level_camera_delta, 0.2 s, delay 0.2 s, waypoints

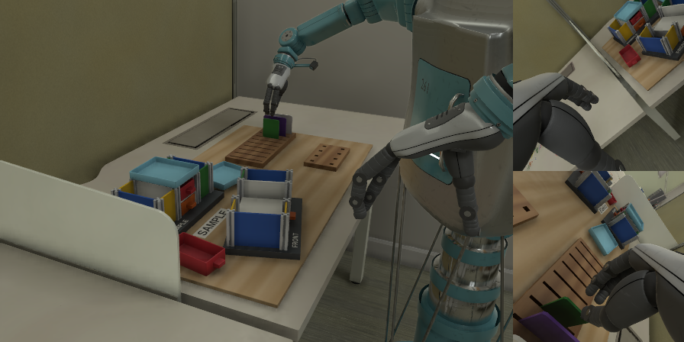R 55 414 1406, -18 98 1, -38 -6 -92, 12, tips 15 33 124, 24 61 125, 6 61 126. L 183 257 469, 0 100 0, 91 0 -40, 96, tips 15 12 123, 21 -106 124, 4 -106 125. Base. Camera 1278, 1 40 92, 100 -2 0

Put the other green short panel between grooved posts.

R500505502501500500499t500500500i500499500m500500500 L500500500 B500500500
